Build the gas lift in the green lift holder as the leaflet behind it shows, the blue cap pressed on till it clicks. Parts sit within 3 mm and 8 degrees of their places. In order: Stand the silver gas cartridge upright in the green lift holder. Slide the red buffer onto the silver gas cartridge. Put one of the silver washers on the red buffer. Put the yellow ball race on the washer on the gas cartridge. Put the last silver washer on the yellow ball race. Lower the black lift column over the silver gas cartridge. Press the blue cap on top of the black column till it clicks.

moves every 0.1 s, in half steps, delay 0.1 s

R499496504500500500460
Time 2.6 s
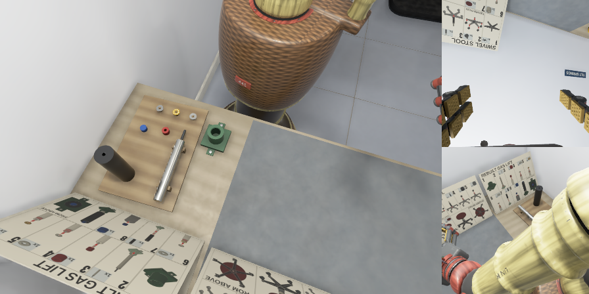C566 R599576285504530405599511507132e552475401

R489502506502500500460
R471512510504500499460
R448522513511502496500
R430528516522504489500
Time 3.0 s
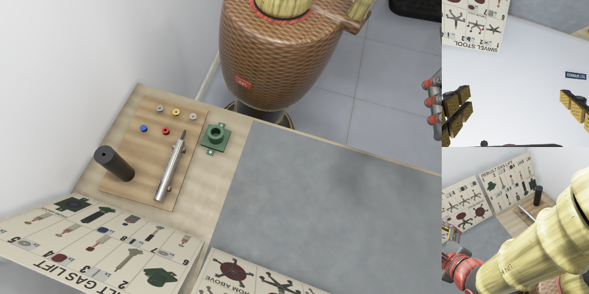C566 R595578286504532405599510507132e551474402

R424530520532506487460
R425528522534506487460
R425530522536506488460
R417536523536508488460
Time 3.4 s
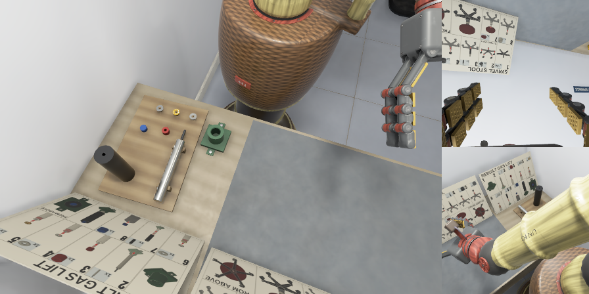C566 R580585289505550414600500505103e544472409

R409544523535508491460
R403550526531508494465
R403554526527508494500
R403556526524510495500
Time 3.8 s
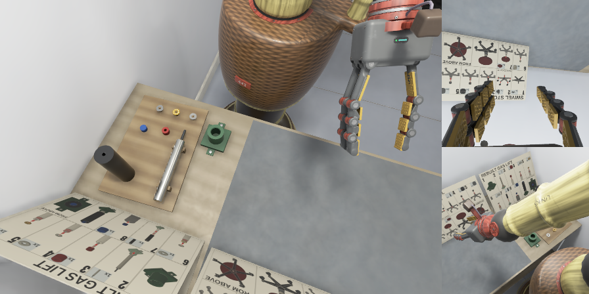C566 R562594294505569428600493500066e542472415

R403558526520508498500
R405558526518508500500
R405558526516508501500
R405562524513510502500
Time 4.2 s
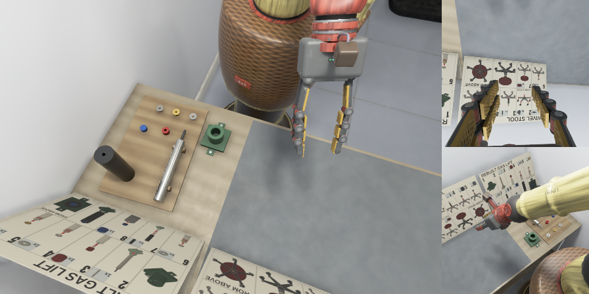C566 R543606298503578438599491494055e542482419

R403562524511508502500
R405562526509508502500
R407560525507508505500e495528464
R407562525505510505500
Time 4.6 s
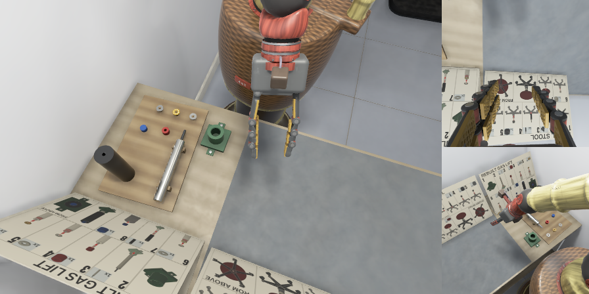C566 R523619302501583444599491488055e544493418

R405562526505510505500e484520452
R407560525503510505500
R407560525501510506500e474524452
R405558526500510508500
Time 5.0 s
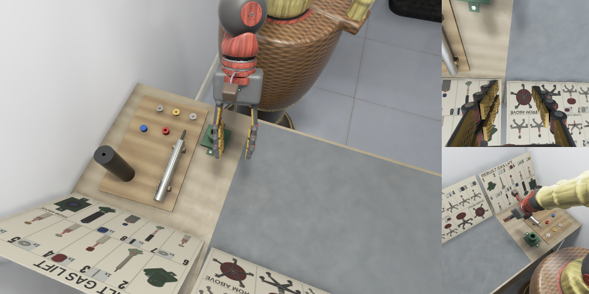C566 R505632306496584446598494482055e541499410

R404558528500510508500e459520449
R403556526500510508500e448516443
R401554524498510509500e437516441
R399554525497508507500e435526450
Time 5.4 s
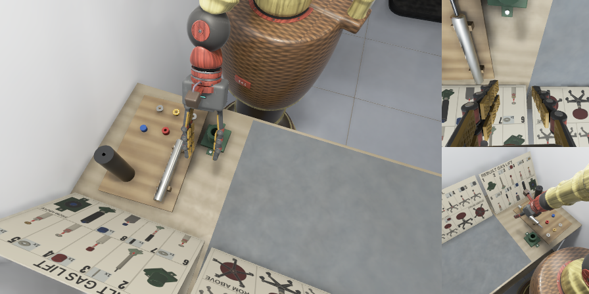C566 R485644311490584446597497477055e534504401

R403552526497508507500e432530455
R409554523e426534456
R430552516499504504500e433534461
R455548507e448532468
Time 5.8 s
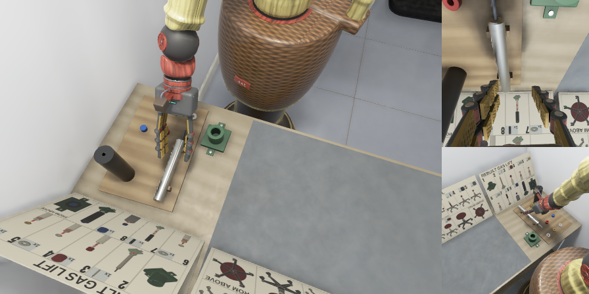C566 R466655315485582445596499473055e519509391

R480532504
hold
hold
hold
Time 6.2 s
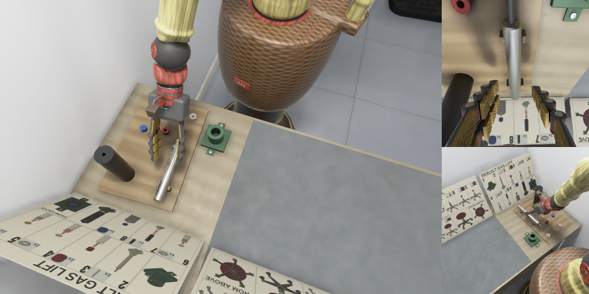C566 R462661315484582445596500472055e512514387

hold
R498514500e487508484
R498530498
R498544498e474530473
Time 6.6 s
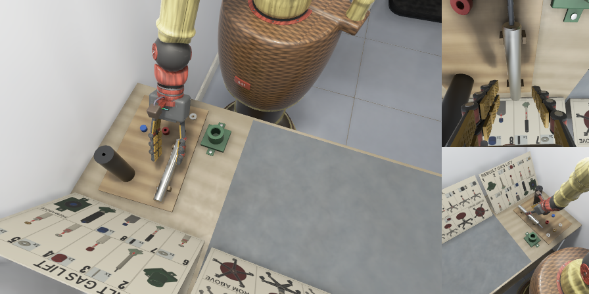C566 R462662315484582445596500472055e512514386

R497546496500500502500
R499548496e474536473
R501544496e472534471
R499532496
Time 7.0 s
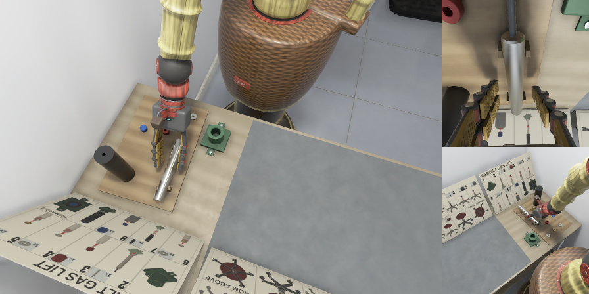C566 R461673314484582445596501472055e507521382

R497518496
R500506500
hold
hold
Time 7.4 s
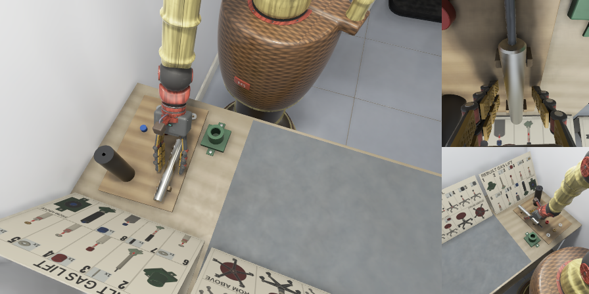C566 R461677313484582445596501472055e504525379

hold
hold
R501496504
R501494504
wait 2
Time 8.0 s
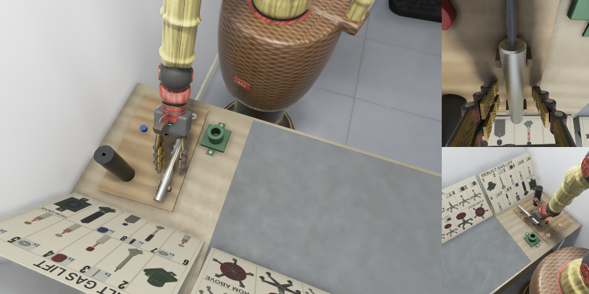C566 R461677313484582445596501472055e505525379

hold
R500498502500500500460
R500496502500500500460
R500496502500500500460
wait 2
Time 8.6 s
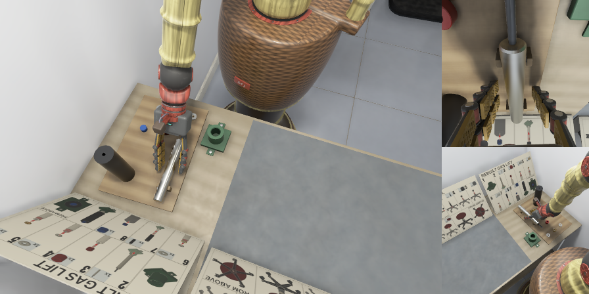C566 R461676313484582445596501472054e505524379

R500498502500500500460
R500498502500500500460
hold
hold
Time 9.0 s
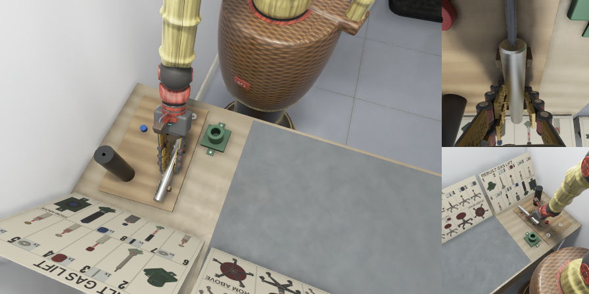C566 R461677313484582445596501472028e505524379

hold
R500494502
R500484502
R502470502
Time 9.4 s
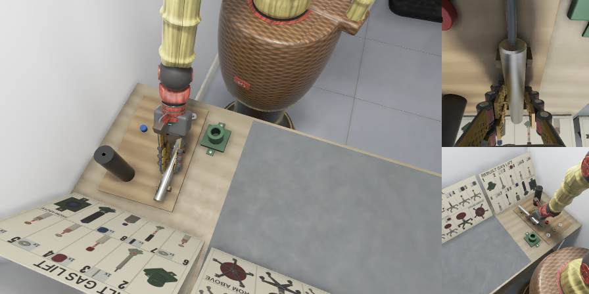C566 R461677313484582446596501472027e505524379

R505448505499504496500
R513432512498510490500
R516434517497524476500
R520450518497538464500
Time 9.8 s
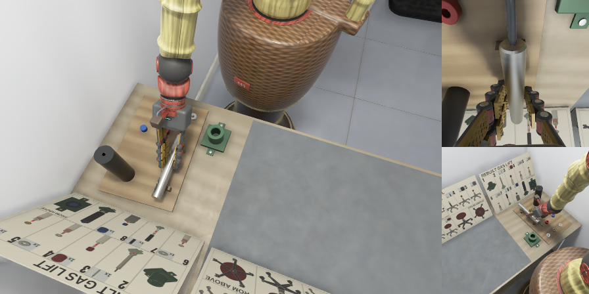C566 R462668314484583446595498469027e506516381

R522468518497544456500
R522472518497544454500
R522472520497544454500
R523472522495546454500
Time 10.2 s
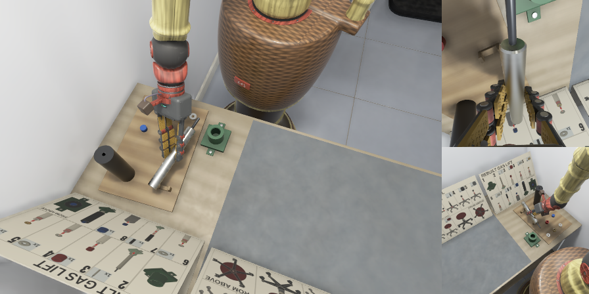C566 R466661318492585448579473445027e501505378

R525474521495546454500
R525476523497544454500
R525476521497544454500
R525476521497544454500
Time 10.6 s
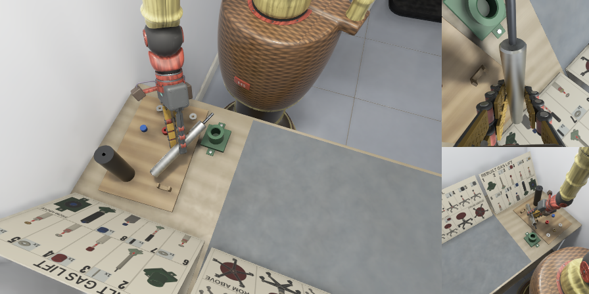C566 R471656322503585447546451425027e493498377

R525476521497544454500
R525476521497544454500
R527478521495544454500
R527478521495544454500
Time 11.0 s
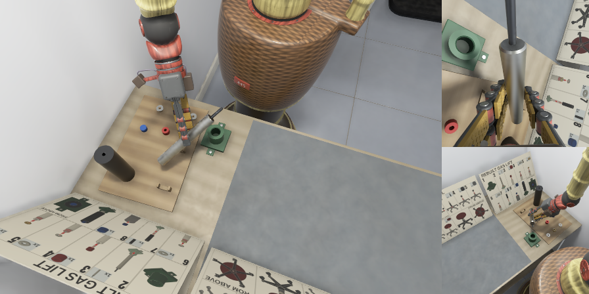C566 R476652326513581443503442418027e487494378

R525476521497544454500
R525476521497544454500
R525476521497544454500
R525478521497544454500
